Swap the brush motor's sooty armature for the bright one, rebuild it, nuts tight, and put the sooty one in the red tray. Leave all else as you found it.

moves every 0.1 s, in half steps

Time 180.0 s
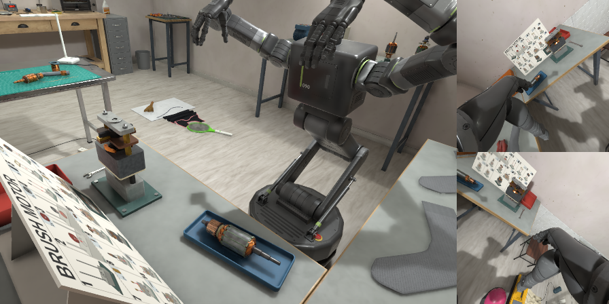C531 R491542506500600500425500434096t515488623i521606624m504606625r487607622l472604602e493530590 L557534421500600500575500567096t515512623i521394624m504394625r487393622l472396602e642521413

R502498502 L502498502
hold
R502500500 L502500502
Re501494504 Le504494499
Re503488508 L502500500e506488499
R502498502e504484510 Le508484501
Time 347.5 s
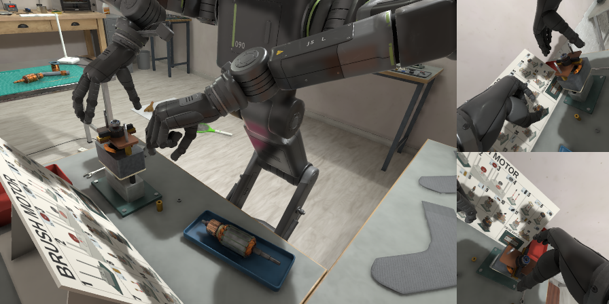C531 R440563392500600500430500429096t515488623i521605625m504606626r488607621l472604602e411502473 L473570364469595494593531518015t515474624i515432625m506457574r490460566l479461559e576500338

hold
R503518504
R501538504
R501552504e499526492
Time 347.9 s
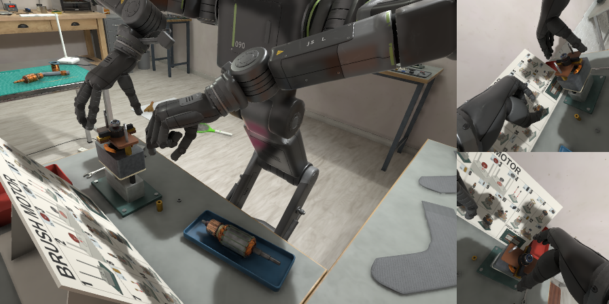C531 R441568392500600500430500429096t515488623i521605625m504606626r488607621l472604602e411504473 L473570364469595494593531518015t515474624i515432625m506457574r490460566l479461559e576500338

R501552504e497522496
R501542504 Le500494500
R501530504
R500508502
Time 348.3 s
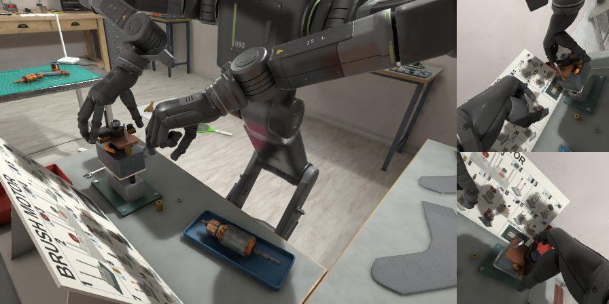C531 R440575392499600500430500429096t515488623i521605625m504606626r488607621l472604602e411507472 L473570364469595494593531518015t515474624i515432625m506457574r490460566l479461559e576500339

R500506502
hold
hold
hold
Rt500505502i500494501m500495500r500494500l500496502
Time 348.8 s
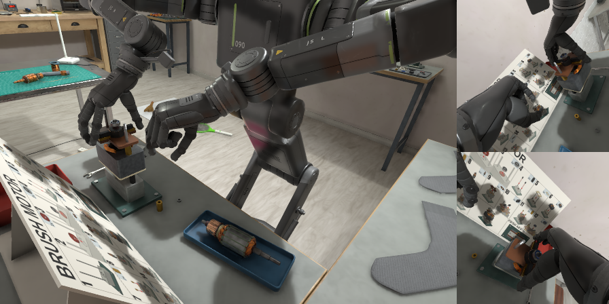C531 R440576392500600500430500429096t515488623i521605625m504606626r488607621l472604602e411508471 L473570364469595494593531518015t515474624i515432625m506457574r490460566l479461559e575500339

Rt500511502i500489501m500489500r500488500l500492504
Rt500511501i500489500m500489499r500488500l500492504
Rt500511500m500490500r500495500
Rt500503501i500504500m500503500l500499500
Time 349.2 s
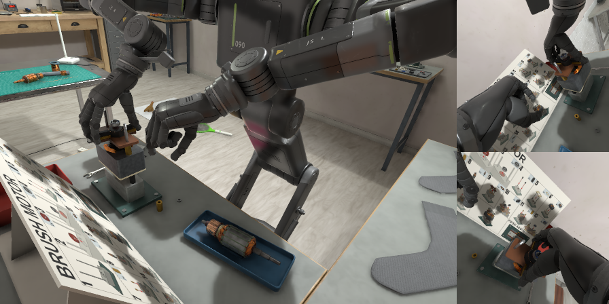C531 R440576392500600500430500429085t515496625i521596625m504596625r488595621l472595607e411508471 L473570364469595494593531518015t515474624i515432625m506457574r490460566l479461559e575500339

Rt500509502i500500502m500502500l500501500
Rt500513502i500494502m500499500
Rt500514502i500494501
Rt501515501i500493501m500496500r500499500l500498501
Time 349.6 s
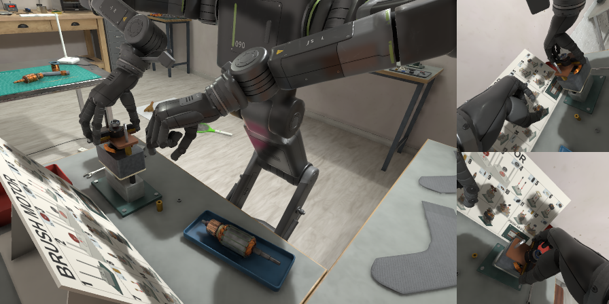C531 R441576392500600500430500429084t515499626i521597626m504597625r488595621l472597606e411508471 L473570364469595494593531518015t515474624i515432625m506457574r490460566l479461559e575500339

Rm500496500
Ri500492501
Rt500514501m500496500r500499500
hold
R500496502
R500488502
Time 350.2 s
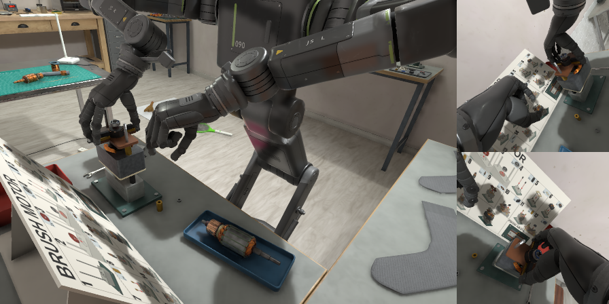C531 R440576392500600500430500429083t515499625i521597626m504597625r488594621l472595607e411508471 L473570364469595494593531518015t515474624i515432625m506457574r490460566l479461559e575500339

R500478502
R500470502
R500468502
R500460502
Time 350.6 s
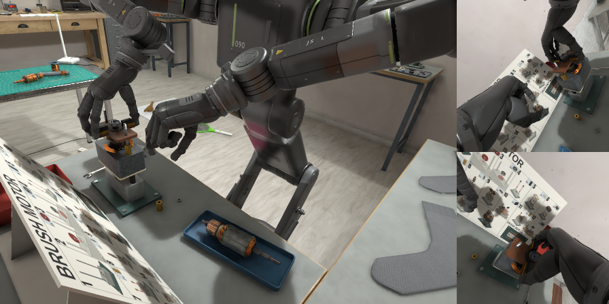C531 R440572392500600500430500429083t515499625i521597626m504597625r488594621l472595607e411506472 L473570364469595494593531518015t515474624i515432625m506457574r490460566l479461559e575500339

R500452502
R498444502
R493440507
R470454527
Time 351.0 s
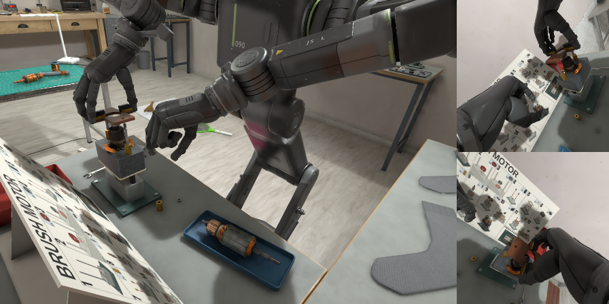C531 R440562393500600500430500429083t516499625i521597626m504597625r488594621l472595607e411501474 L473570364469595494593531518015t515474624i515432625m506457574r490460566l479461559e575500339

R441472552e485488581
R418492572t500515501i499491501m500495500r500499500l500499500e481502610
R409498579e487508620
R408502581
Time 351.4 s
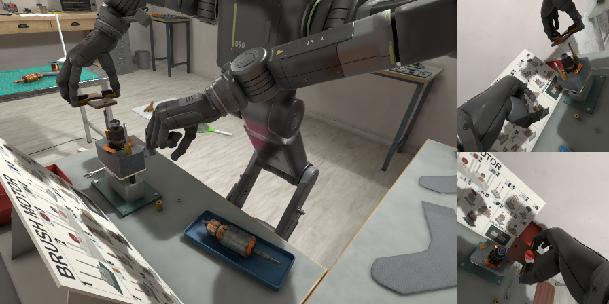C531 R428559402500600500430500429082t515500625i521597626m504597625r488594621l472594607e408501493 L473570363469595495593531518015t515474624i515432625m506457574r490460566l479461559e575500339

R407504580
R409506577
R413516575
R432544559
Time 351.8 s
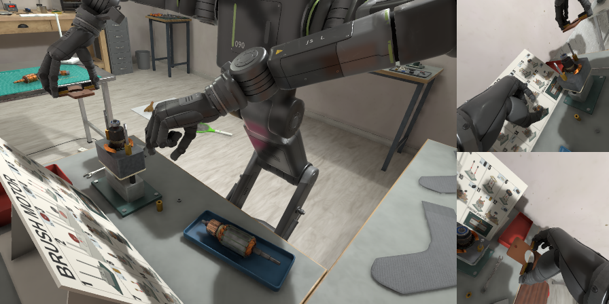C531 R408561419500600500430500429082t515500625i521597626m504597625r488593621l472594607e409506514 L473570364469595494593531518015t515474624i515432625m506457574r490460566l479461559e575500339

R454574542e509528541
R479596520e500528514
R493602505e497528494
R502606500
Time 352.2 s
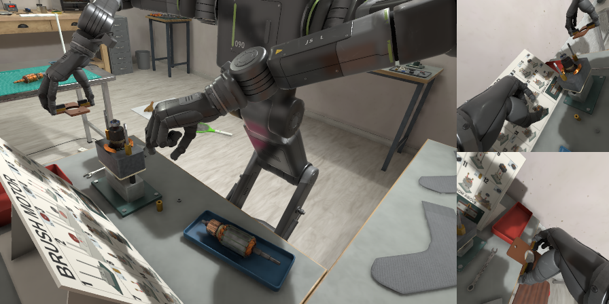C531 R401578424500600500430500429082t515500625i521597626m504597625r488593621l472594607e410511519 L473570364469595494593531518015t515474624i515432625m506457574r490460566l479461559e575500339

R504604499
R502602500
R502604502
R502600502
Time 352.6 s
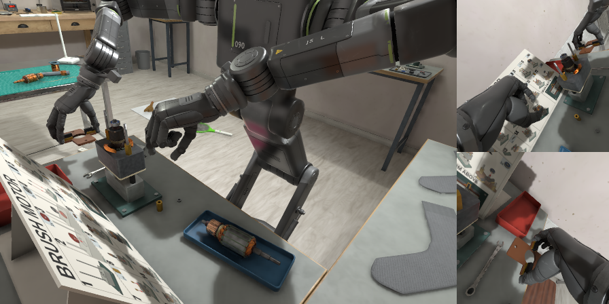C531 R401599424500600500430500429082t515500625i521597626m504597625r488593621l472594607e409520515 L473570364469595494593531518015t515474624i515432625m506457574r490460566l479461559e575500339

R502594502e498538474
R502574500
R502550500
R502528500
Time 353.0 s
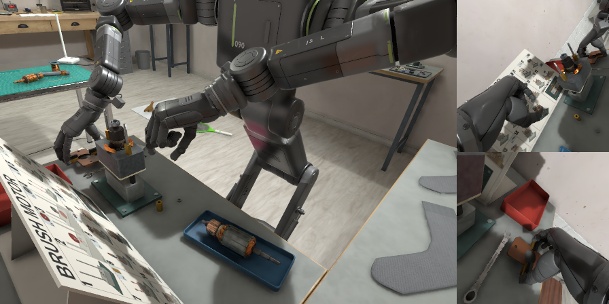C531 R401614424500600500430500429082t515500625i521597626m504597625r488593621l472594607e409527510 L473570364469595494593531518015t515474624i515432625m506457574r490460566l479461559e575500339

R502516502
R502506502
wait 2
Rt500507501i500495501m501497501
Rt501500500i500499500m500499500
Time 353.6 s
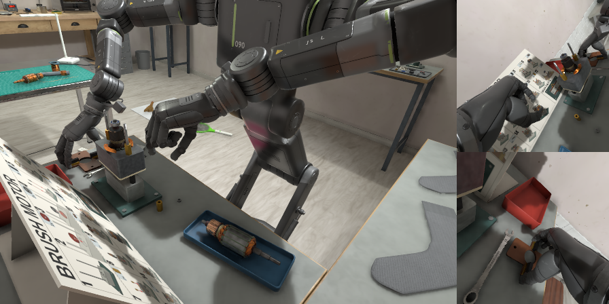C531 R401616424500600500430500429083t515499625i521597626m504597625r488593621l472594607e409528509 L473570364469595494593531518015t515474624i515432625m506457574r490460566l479461559e575500339

Rt500499500i500501500m500501500r500501500l500501500
Rt500499500i500502500m500502500r500502500
R500500502t500499500i500503500m500503500r500503500
Rt500498500m500503500r500504500l500503499
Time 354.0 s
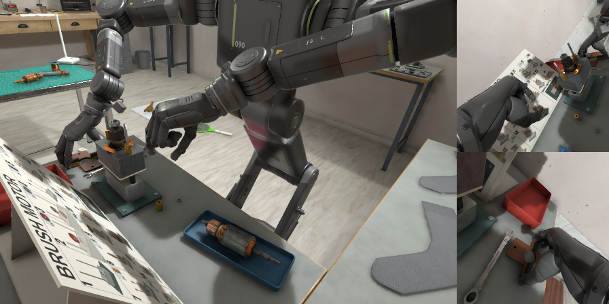C531 R402617424500600500430499429087t515497625i521600626m504599625r488595621l472595607e409528510 L473570364469595494593531518015t515474624i515432625m506457574r490460566l479461559e575500339

Rt500492498i500505499m500510500r500509500l500507497
Rt500490497m500511500l500509495
Rt500490497i500504499m500510500r500507500l500508496
Rt500495498r500504500
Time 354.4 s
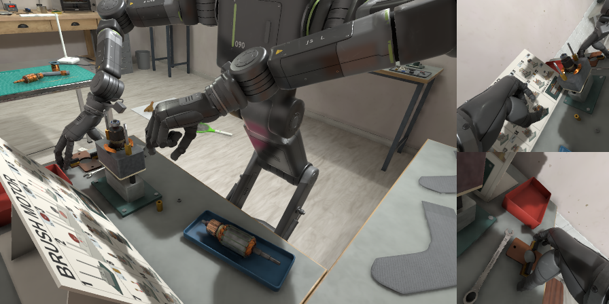C531 R401617424499600500430499429096t515487622i521605624m504610625r488605622l472604602e409528510 L473570364469595494593531518015t515474624i515432625m506457574r490460566l479461559e575500339

Rt500499500r500503500l500501499
Rt500501501
Rm500499501
Rm500498501l500498501
Rm500497501
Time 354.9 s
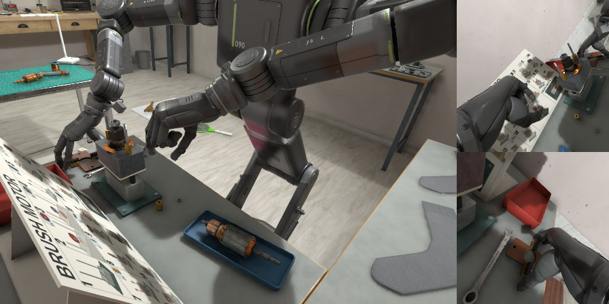C531 R401617424499600500430499429096t515488623i521605624m504610625r488607622l472603603e409528510 L473570364469595494593531518015t515474624i515432625m506457574r490460566l479461559e575500339

hold
Rm500496500
hold
Rm500496500
Rm500496500
hold
hold
hold
hold
Rm500498501
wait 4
Rm501499501
hold
hold
R502500500
hold
hold
Rm500499500
hold
hold
